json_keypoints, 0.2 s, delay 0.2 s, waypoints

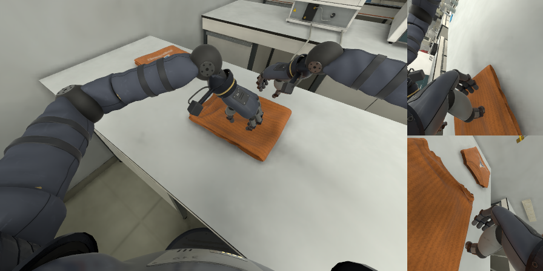R 645 -196 92, 28 -16 -94, 66 75 7, 40, tips 15 19 124, 21 74 125, 4 74 125, -13 75 122, -27 76 110. L 468 -80 93, 30 -11 -95, 37 93 1, 40, tips 15 -19 124, 21 -74 125, 4 -74 126, -12 -75 122, -28 -76 109. Base. Head 5 52. Camera 125 7 456, 61 5 -79, 9 -100 0
{"right": {"points": [611.1, -175.8, 205.1, 625.2, -218.1, 89.6, 665.1, -173.1, 93.8], "thumb": [14.9, 19.0, 124.3], "index": [21.1, 74.0, 125.0], "middle": [4.0, 74.4, 124.8], "ring": [-12.8, 74.7, 121.8], "little": [-27.4, 76.4, 109.5]}, "left": {"points": [432.6, -67.2, 206.8, 479.3, -52.2, 93.3, 456.8, -107.9, 92.6], "thumb": [14.8, -19.0, 124.4], "index": [21.3, -74.1, 125.3], "middle": [3.9, -74.0, 125.7], "ring": [-12.2, -74.5, 121.5], "little": [-27.8, -76.5, 109.3]}, "base": [0.0, 0.0, 0.000], "head": [0.089, 0.908]}

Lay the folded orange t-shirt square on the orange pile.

{"right": {"points": [575.8, -227.1, 192.1, 593.0, -268.1, 76.6, 632.3, -222.9, 82.1], "thumb": [14.9, 18.9, 124.1], "index": [21.1, 74.0, 125.1], "middle": [4.0, 75.0, 124.7], "ring": [-12.5, 74.1, 121.9], "little": [-27.3, 76.5, 109.5]}, "left": {"points": [402.5, -119.9, 195.6, 447.3, -105.8, 81.2, 424.9, -162.1, 81.5], "thumb": [14.9, -18.3, 124.4], "index": [21.3, -74.4, 125.4], "ring": [-12.1, -74.6, 121.5], "little": [-27.8, -76.4, 109.3]}, "base": [0.0, 0.0, 0.001], "head": [0.072, 0.905]}
